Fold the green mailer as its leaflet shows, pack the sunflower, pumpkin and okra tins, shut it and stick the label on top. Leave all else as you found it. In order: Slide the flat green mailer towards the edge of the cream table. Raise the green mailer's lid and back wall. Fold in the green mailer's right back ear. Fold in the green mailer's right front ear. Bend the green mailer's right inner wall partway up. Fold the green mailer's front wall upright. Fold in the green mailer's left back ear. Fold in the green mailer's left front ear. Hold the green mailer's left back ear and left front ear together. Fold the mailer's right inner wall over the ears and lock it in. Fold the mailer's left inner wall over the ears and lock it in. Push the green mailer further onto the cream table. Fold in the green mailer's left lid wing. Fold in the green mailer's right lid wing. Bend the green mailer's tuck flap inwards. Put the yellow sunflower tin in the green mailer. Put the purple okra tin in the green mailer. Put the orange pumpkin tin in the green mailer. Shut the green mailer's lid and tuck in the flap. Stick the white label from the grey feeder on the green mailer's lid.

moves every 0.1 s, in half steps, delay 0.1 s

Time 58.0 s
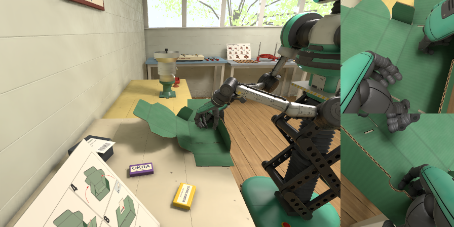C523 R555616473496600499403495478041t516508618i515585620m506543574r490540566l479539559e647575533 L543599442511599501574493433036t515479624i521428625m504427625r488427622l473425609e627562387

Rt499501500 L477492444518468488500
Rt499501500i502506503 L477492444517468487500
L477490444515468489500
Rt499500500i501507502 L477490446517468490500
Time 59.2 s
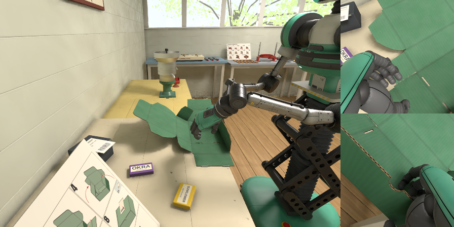C523 R555616473496600498403495478040t514509618i515586620m506543574r490540566l479539559e647575533 L535592417517591538597491477036t515479624i521428625m504427625r488427622l473425609e631562379

Ri502509502
Ri502509502 L493506500
Ri502510502 L490508500
hold
Rt499499500 L492504501
hold
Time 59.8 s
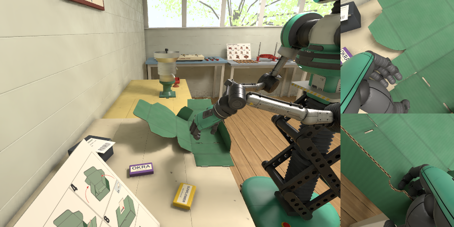C523 R556616473496600499403495478041t514509618i515586620m506543574r490540566l479539559e647575533 L535593417517591537597491477036t515479624i521428625m504427625r488427622l473425609e631562379

hold
Ri502510501
Lt500502500i499496501m500503499
Rt500501500i502511501 Lt500511502i498486503m500515490r500508497l501504500
Lt500523501i496478501m501525474r501524482l504521493
Lt500528499i495473498m502525459r502531461l506534475
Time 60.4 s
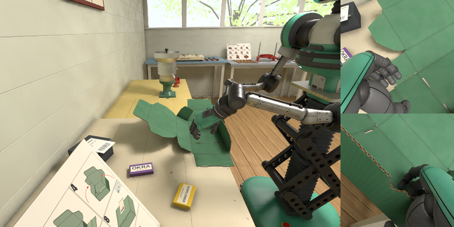C523 R556616473496600499403495478042t513508618i515586620m506543574r490540566l479539559e647575533 L535593417517591537597491477039t515482625i520423627m504432622r488429621l473426609e631562380

Lt500522497i496480496m502513462r502522451l505530458
Rt501500500 Lr501509468l502514463
Lm500501491l500502477
Lm500501497r500500498l500500494
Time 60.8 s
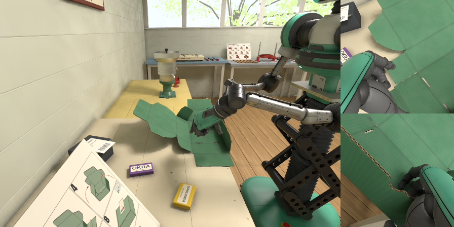C523 R556616473496600499403495478041t514509618i515586620m506543574r490540566l479539559e647575533 L535593417517591537597491477069t515511624i515397625m506456577r490460572l479462569e631562380

L494506498r500500498l501500498
Ri502511501 L480520483510494497500m500500499l501500498
L461538465521486495500r500500498l500499497
L453550456525482496500r500500498
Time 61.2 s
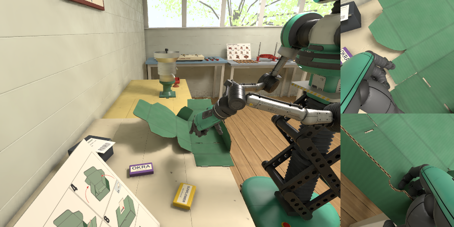C523 R556616473496600499403495478041t515509618i515587620m506543574r490540566l479539559e647575533 L534594416517590540597491479070t515512623i515397625m506457574r490460569l479462562e630562380

L455554460524482498500
L463556476518486498500r500499499
L471556492512490497500
L480558508
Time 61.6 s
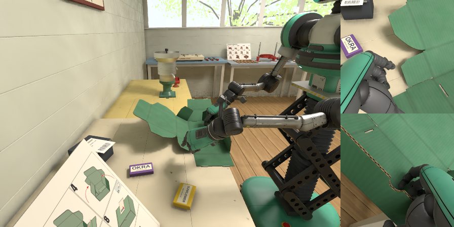C523 R556616473496600499403495478041t515509618i515587620m506543574r490540566l479539559e647575533 L525603409513582556599492488070t515512623i515397624m506457574r490460567l478461560e626560383

L486556519
L494540535
L498516543
Rt499500500 L515486538498504503500
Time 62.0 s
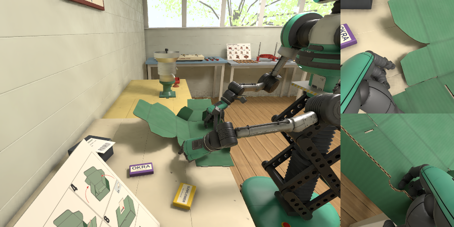C523 R556616473496600499403495478041t515509618i515587620m506543574r490540566l479539559e647575533 L523613413513580559599491490070t515512623i515397624m506457574r490460567l478461560e622559388

L532460523497510508500
L539454521487516511500
Ri502511502 L532462523477518511500i502498500
L526470526470520511500i502498500
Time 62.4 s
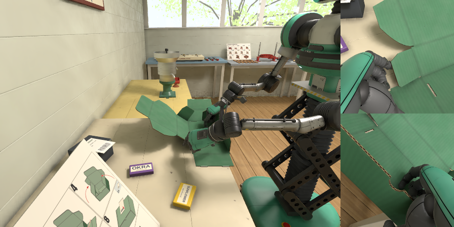C523 R556616473496600499403495478041t514509618i515587620m506543574r490540566l479539559e647575533 L529607419511583554599496485071t515512623i514396624m506457574r490460567l478461560e631565386

L522476531469520512500
L516484539467518511500i502499500
L508488550466516510500
L495500558469520509500
